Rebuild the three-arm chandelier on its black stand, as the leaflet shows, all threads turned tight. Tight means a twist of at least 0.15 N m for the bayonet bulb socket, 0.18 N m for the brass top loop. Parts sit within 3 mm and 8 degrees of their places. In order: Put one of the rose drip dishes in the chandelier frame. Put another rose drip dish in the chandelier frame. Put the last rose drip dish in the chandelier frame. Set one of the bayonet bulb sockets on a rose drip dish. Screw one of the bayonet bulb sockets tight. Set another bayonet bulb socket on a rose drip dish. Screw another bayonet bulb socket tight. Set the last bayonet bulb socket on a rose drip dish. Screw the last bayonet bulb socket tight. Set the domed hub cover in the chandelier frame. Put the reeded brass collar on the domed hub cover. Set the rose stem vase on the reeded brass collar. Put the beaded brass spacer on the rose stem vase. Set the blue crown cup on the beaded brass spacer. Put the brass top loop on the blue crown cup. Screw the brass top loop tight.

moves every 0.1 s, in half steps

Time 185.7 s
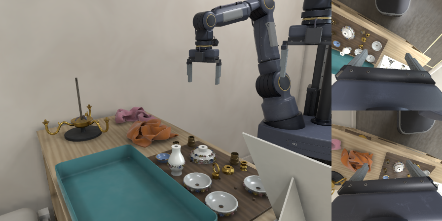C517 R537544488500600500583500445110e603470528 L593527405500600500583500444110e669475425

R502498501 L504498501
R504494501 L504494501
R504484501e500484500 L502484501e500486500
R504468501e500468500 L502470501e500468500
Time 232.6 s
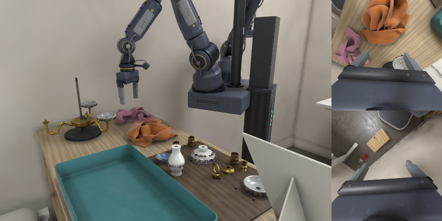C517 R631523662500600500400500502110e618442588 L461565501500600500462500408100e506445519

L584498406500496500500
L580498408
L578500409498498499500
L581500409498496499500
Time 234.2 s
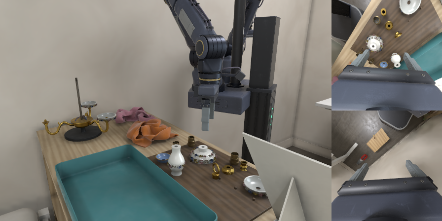C517 R631523662500600500400500502110e618442589 L536565425500600500470500405100e508460481

L588500417
L588502417498498499500
L586512418498496499500
L579524428
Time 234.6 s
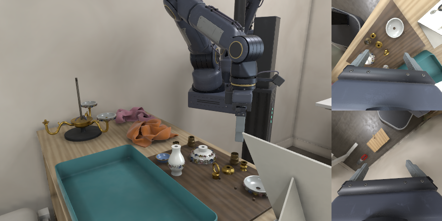C517 R631523662500600500400500502110e618442589 L555566407500600501472501404100e515473464

L560546443499498502500
L542568462e528570451
L520580483498498499500
L508584494
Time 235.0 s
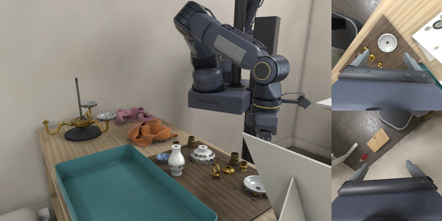C517 R631523662500600500400500502110e618442589 L565580398500600501473501404100e522488453

L500566497
L500550503
L499524504
hold
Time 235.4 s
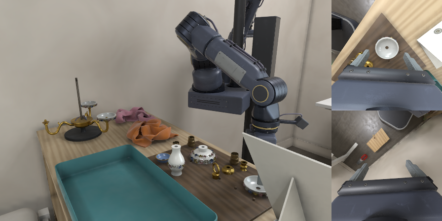C517 R631523662500600500400500502110e618442588 L565592397500600501473501404100e523494450

L499498502
hold
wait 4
L499496504
L498496506
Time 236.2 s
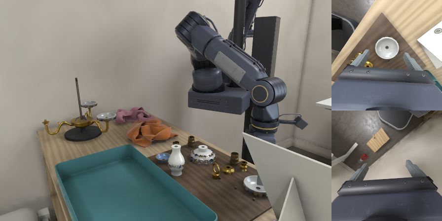C517 R631523662500600500400500502110e618442588 L565591397500600500473500404100e522494450

hold
L499498502
hold
L500500503
L502512501
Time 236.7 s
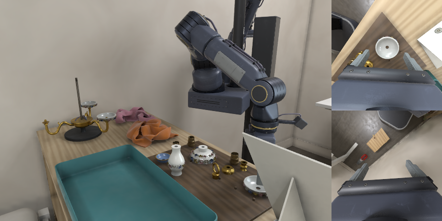C517 R631523662500600500400500502110e618442588 L565592397500600500473500404100e522494450

L502524501
L502534501
L499540502
L499536502
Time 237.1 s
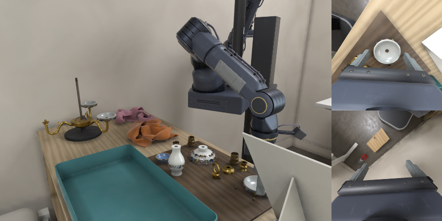C517 R631523662500600500400500502110e618442588 L565600397500600501473501404100e523498449

L499526502
L500512503
hold
hold
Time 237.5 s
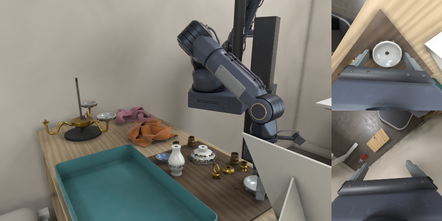C517 R631523662500600500400500502110e618442588 L565603397500600500473500404100e524501448

L499498502499500502460
L499498502499500502460
L500498503500500500460
L500498503498500499460
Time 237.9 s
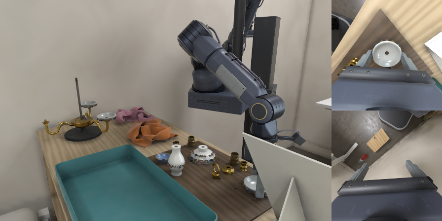C517 R631523662500600500400500502110e618442588 L565603397500600500473500404081e524500448

L499498502498500499460
L499498502500500500490
L499498502500500500490
L500498503500500500490
hold
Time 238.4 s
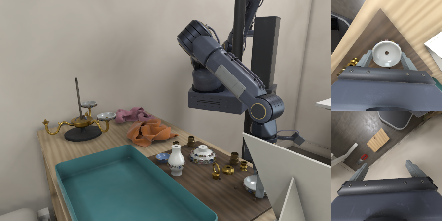C517 R631523662500600500400500502110e618442588 L565603397500600500473500404080e524500448

hold
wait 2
L499476502
L500450500e492474509
L502422501e489458517
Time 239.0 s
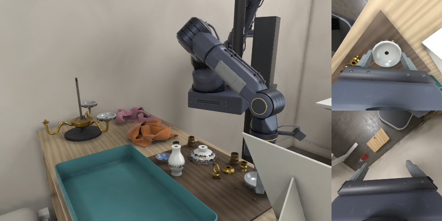C517 R631523662500600500400500502110e618442588 L565598397500600500473500404080e523497449

L499404504e490446521
L497390503e492440525
L490394502
L464408506501498498500
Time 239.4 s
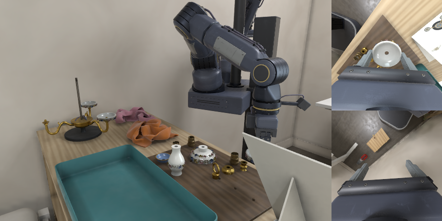C517 R631523662500600500400500502110e618442588 L564577397500600500473499404080e521485454

L431426510500494500500
L405458514502492501500
L386482514502490501500
L379496514500490500500e442488538
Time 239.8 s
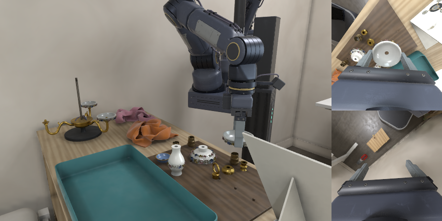C517 R631523662500600500400500502110e618442588 L545566399500600500479500402080e512476463

L381498515500490500500
L378500515500490500500
L383498515500490500500
L386498514500490500500
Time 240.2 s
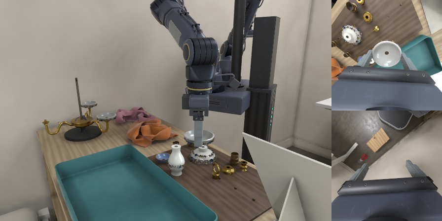C517 R631523662500600500400500502110e618442588 L519566402500600500486500401080e501475471

L395498514500490500500
L420498511500492500500e468510520
L447498508
L473498504
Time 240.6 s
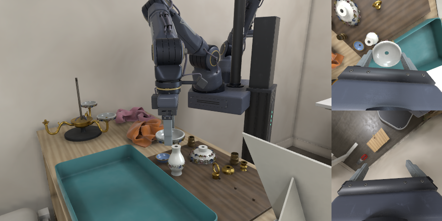C517 R631523662500600500400500502110e618442588 L501566404500600500492500400080e494476475

hold
hold
hold
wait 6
L503498503
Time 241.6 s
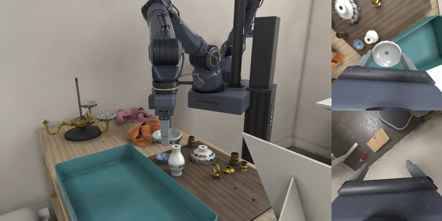C517 R631523662500600500400500502110e618442588 L500566404500600500492500400080e494477475

hold
hold
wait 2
B501500499
B502500497
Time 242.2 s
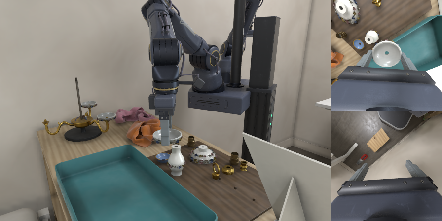C517 R631523662500600500400500503110e618442588 L500566404500600500491500400080e494476475

B503500496
B504500495
B505500493
B506500492
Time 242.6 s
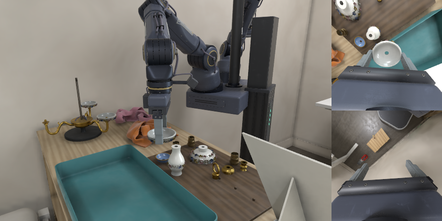C517 R631523662500600500400500504110e617442589 L496566406500600500490500401080e491476478

B507500491
B507500490
B508500489
B509500488
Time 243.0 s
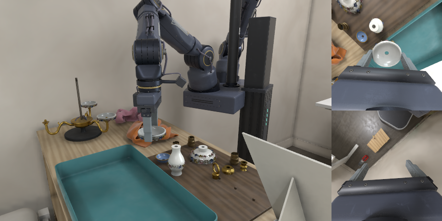C517 R632523662500600500400500508110e615442589 L488566411500600500487500401080e486476482

B509500488
B510500487
B510500486
B510500485
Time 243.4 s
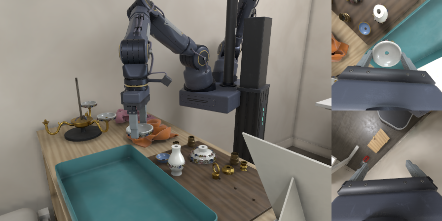C517 R632523662500600500401500512110e612442590 L478566417500600500483500402080e479476488

B511500485
B511500485
B511500486
B511499486
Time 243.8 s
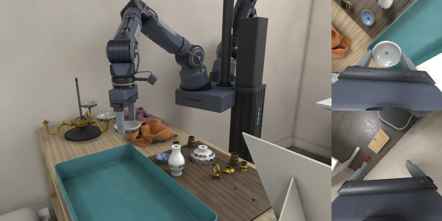C517 R632523662500600500401500516110e609442591 L468566424500600500478500402080e472476495

B510499486
B510500486
B510500487
B509500488
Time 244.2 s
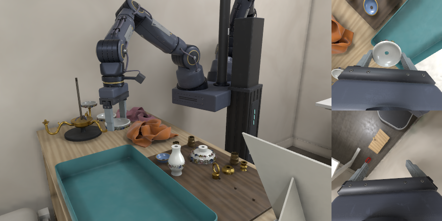C517 R633523663500600500402500520110e607442593 L459566432500600500474500403080e466476502

B509500488
B508500489
B507500490
B507500491
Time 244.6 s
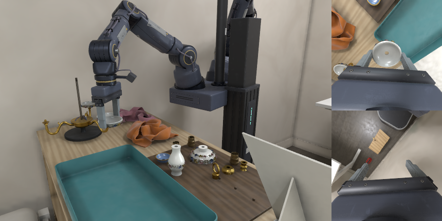C517 R633523663500600500403500523110e605442594 L452566437500600500471500404080e461476508

B506500492
B505500493
B504500495
B503500496
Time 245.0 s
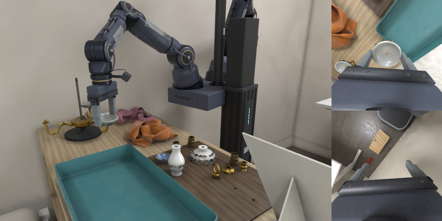C517 R633523663500600500403500525110e604442595 L448566441500600500469500405080e458476512

hold
hold
hold
hold
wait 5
